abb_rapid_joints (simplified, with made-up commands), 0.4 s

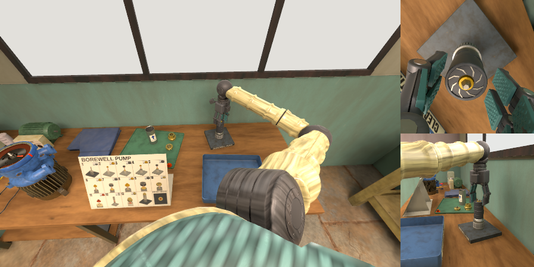R joints 141 116 45 103 71 97 4, 432 -786 177, 0 1 -100, -17 -99 -1, 61. Torso joints 727. Base. Head -55 45. Camera 96 -77 848, 40 -57 -72, -82 -57 0
MoveAbsJ [140.6,116.1,44.8,103.3,71.0,96.7,4.1], v10, fine, tool0;
g_MoveTo 60.9;
Set_torso [727.2];
Set_base [0.0,0.0,0.0];
Set_head [-55.1,45.4];

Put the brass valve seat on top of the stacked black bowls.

MoveAbsJ [140.7,114.9,47.5,105.1,72.7,99.9,6.1], v100, fine, tool0;
g_MoveTo 63.9;
